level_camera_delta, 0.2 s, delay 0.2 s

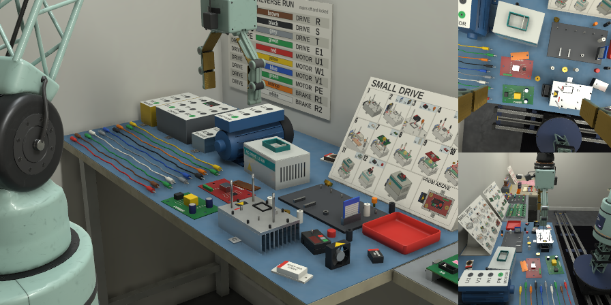R -8 445 1625, 0 100 0, 57 0 -82, 176. Base. Camera 734, -1 34 94, 100 3 0

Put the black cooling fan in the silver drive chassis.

R529495457500477500460 B500500500
